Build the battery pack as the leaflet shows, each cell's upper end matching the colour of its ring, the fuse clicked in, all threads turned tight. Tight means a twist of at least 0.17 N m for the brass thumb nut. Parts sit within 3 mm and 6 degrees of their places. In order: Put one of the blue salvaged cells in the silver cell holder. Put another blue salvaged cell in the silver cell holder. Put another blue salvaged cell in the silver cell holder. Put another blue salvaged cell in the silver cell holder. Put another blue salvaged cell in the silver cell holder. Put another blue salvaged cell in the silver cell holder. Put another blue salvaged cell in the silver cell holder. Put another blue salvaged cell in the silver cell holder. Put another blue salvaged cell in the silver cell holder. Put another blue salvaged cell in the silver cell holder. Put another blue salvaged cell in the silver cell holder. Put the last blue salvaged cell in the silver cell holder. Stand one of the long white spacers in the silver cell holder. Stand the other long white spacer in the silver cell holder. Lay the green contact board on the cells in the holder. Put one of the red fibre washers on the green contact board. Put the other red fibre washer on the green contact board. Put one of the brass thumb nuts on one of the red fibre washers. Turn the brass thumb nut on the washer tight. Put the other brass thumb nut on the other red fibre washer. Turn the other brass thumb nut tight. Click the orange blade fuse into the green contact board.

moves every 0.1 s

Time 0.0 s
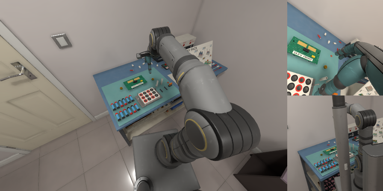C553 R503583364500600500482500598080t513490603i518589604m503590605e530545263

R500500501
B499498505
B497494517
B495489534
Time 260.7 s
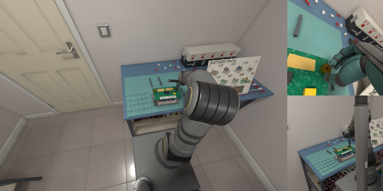C553 R562632369500600499536501593019t513524604i518556605m503556605e533546278

R546503506501482500500t500499500i500499500m501500500e522505516
R551504507501480500500m500501500e532509518
R561505508500476500500e544515521
R567512509501474500500
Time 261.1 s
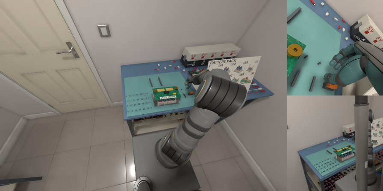C553 R582633371499600500510501600019t513523604i518555605m503556605e544549285

R565524508501474500500
R548533505501479500500
R527537503501485499500
R509528501501491499500
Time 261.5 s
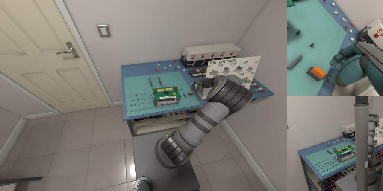C553 R597644373499600500486499599020t513523604i518555605m503556605e562560293

R502515500
hold
hold
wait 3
R499501501
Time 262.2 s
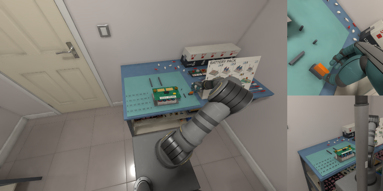C553 R598647373500600501482499598020t513523604i518555605m503556605e564562294

hold
hold
hold
R495504499499500500500
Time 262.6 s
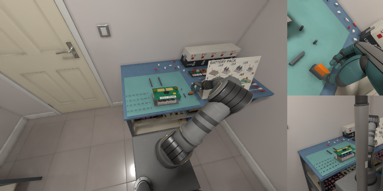C553 R598648373500600501482499598020t513523604i518555605m503556605e564562294

R492510498
R492513498499499501500
R496513499t500502500i500499500m500497500
R499508500500500500500t500505500i500496500m500495500
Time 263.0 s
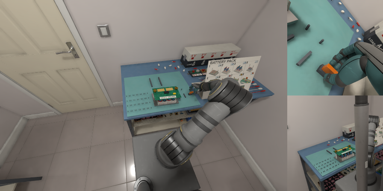C553 R595652373499600500482500598018t513524604i518555605m503555605e565563294

R500503500500500499500
R500500500500500499500t500504500i500496500m500495500
Rt500504500i500496500m500495500
Rt500504500i500496500m500495500
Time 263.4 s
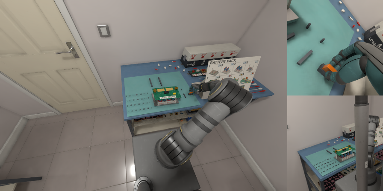C553 R595653373500600500482500598008t513529604i518550605m503549605e565563294

Rt500504500i500496500
Rt500499500i500496500m500500499
R500496500t500504499i500498500m500498499
R500489500t501510496i500495498m501496498
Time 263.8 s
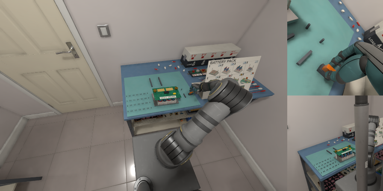C553 R595652373500600500482500598007t513528605i518548606m503548605e565563294

R496479499t502517494i499492496m501494498
R490469498i499491496m501494498
R478461496500501500500m500493497
R463456493i500490496
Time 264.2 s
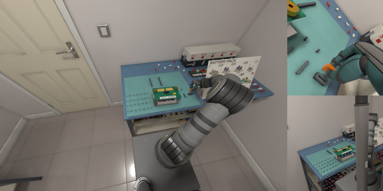C553 R590640372500600500482500598004t513531604i517548605m504547605e559557291

R449459490500501500500
R438468488500501500500
R433478487
R430486486500501501500
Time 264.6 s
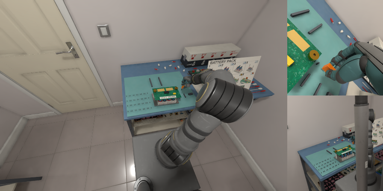C553 R567628367500600501484499599004t513531604i518548605m503547605e543548281

R430490486500501501500
R430492487500502501500
R440495489
R457502492
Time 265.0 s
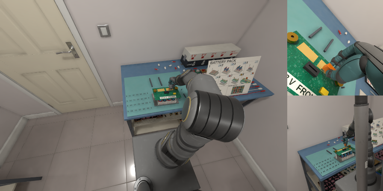C553 R545626363500600501486499599004t513531604i518548605m503547605e530545270

R476506495
R489505498
hold
hold
hold
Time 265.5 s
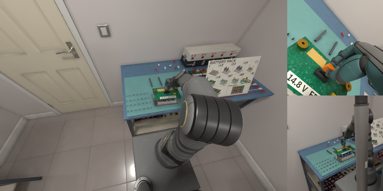C553 R538628361500600501486499599004t513531604i518548605m503547605e527545268

hold
hold
R501500501
hold
R501500501
R501500501
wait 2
Rt500514494
hold
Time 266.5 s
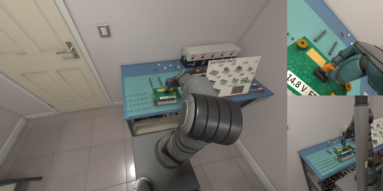C553 R539628361500600501486499599004t513531604i518548605m503547605e528545269

hold
R501503501500498498500
R502506501499496497500
R502508501499496498500
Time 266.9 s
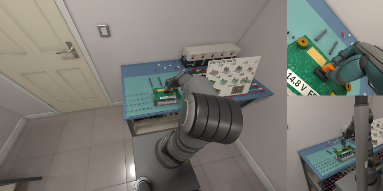C553 R539629361502600501483500599004t513531604i518548605m503547605e528545269

R501506501
R500506501500499500500
R500505500
hold
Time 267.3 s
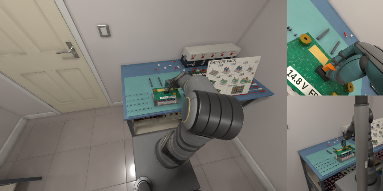C553 R539631362502600500481500598004t513531604i518548605m503547605e529545271

hold
hold
R500503501t502525489i499483492m501490495
R500504500t505537477i498474485m501485492
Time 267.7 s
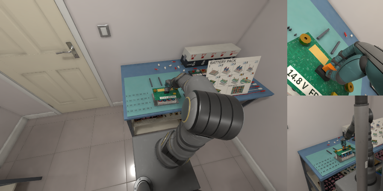C553 R539631362502600500481500598003t513531604i518548605m503547605e529545271

R500508500t506540473i499472482m501484491
R501511500
R501514500
R500515500
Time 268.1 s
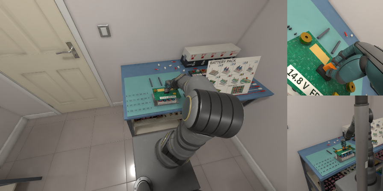C553 R540632362502600501481499598002t514532603i518547605m503547605e530545272

R500514500t506539472i498473483
hold
R500505500
R500501500
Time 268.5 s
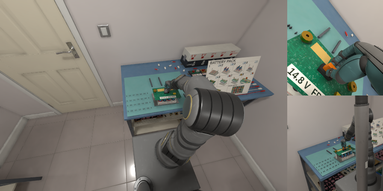C553 R540634362502600501481499598002t514532603i518547604m503546604e531545273

R500499500
R500498500
R500498500
hold
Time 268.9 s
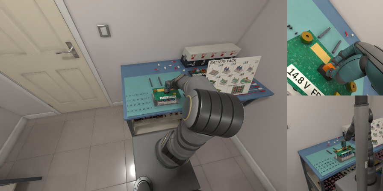C553 R539633361502600500481500598002t514532603i518547604m503546605e530545272

hold
Rt502523489i499485493m501492496
R500498500500500501500t500501500i500499500m500499500
Rt500499500i500501500m500501500
R500497500500500500500t500499500i500501500m500501500
R500486500500500499500t500499499i500502499m500502499
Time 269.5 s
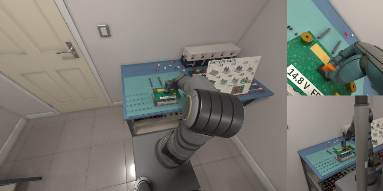C553 R539633361501600500481500598007t514529604i518549605m503548606e530545272

R501472498t500498499i500502499m500502499
R502461487t500492500i500508500m500508500
R504457476t499493501i500507501
R504460471i500504501
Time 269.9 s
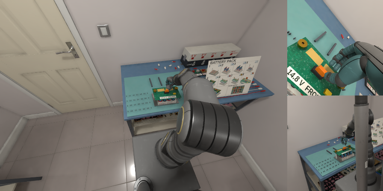C553 R540620357502600501481500598019t513524604i518556605m503555605e524545263

R504468474
R502481484
hold
hold
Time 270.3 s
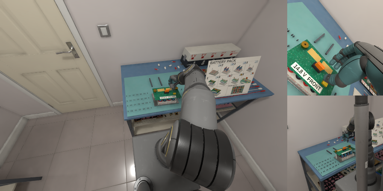C553 R541611350502600501481500598022t513522604i518556605m503557605e518547255

R501500501
hold
hold
hold
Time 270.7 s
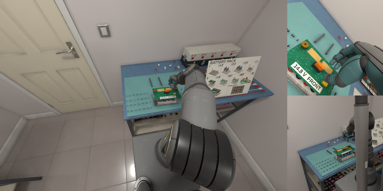C553 R541611350502600500481500598022t513522604i518556605m503557605e518547255

hold
hold
hold
hold
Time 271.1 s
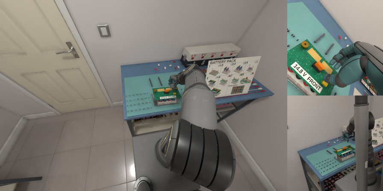C553 R541611350502600500481500598022t513522604i518556605m503557605e518547255

done
